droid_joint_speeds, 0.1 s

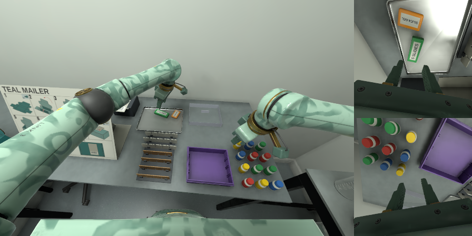R joints 79 62 -81 138 103 -107 79, 370 -233 134, 21 0 -98, -49 87 -11, 37. L joints 82 0 -79 48 95 -117 150, 606 82 93, 12 27 -96, -91 42 0, 43. Torso joints 359. Base. Head 0 50. Camera 136 0 532, 64 0 -77, 0 -100 0

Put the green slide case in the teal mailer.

[0.00, -0.01, 0.00, -0.01, 0.00, 0.00, 0.00, 0.66, -0.26, -0.06, -0.07, -0.22, -0.40, 0.46, -0.29, 0.61, 0.000, 0.000, 0.000, 0.00, 0.00, 0.00]
